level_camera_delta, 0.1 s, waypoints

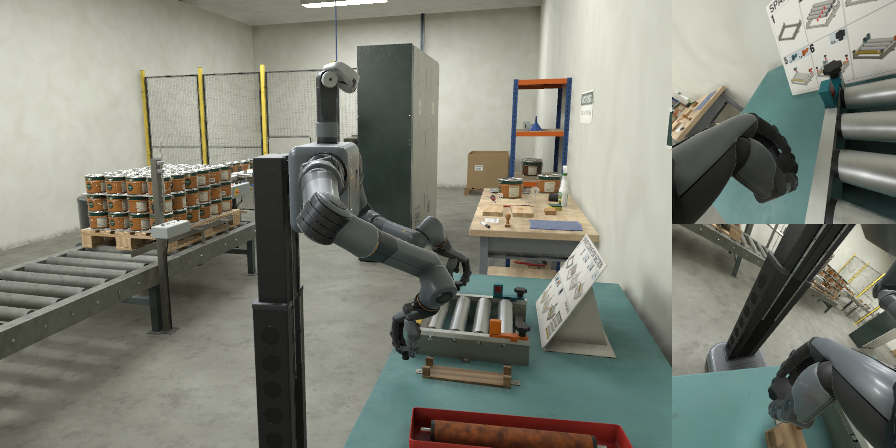R 173 591 1347, 0 100 0, -48 0 87, 31, tips 17 21 124, 26 69 125, 6 68 125, -13 41 59. L 410 562 1831, 1 100 -1, -89 0 -45, 28, tips 17 -26 123, 26 -70 124, 6 -72 125, -13 -41 58. Base. Camera 666, 0 19 98, 100 1 0

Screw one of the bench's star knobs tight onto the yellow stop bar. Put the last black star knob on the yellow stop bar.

R510480550500476501485t501507499i500495499m500496499r500501498 L460480490500500500484t502489498i500505499m500507498r500499499 B500500499
